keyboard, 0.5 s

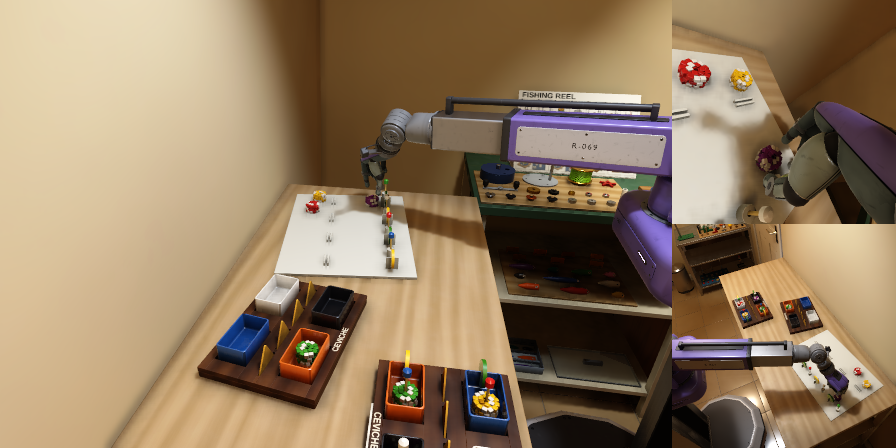R 105 527 1248, 8 100 3, -43 1 90, 26, tips 15 16 122, 15 78 123, 6 36 87, -8 32 78, -18 32 70. Base. Camera 599, 0 46 89, 100 -1 0

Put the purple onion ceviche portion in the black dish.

> d3 f15 w11
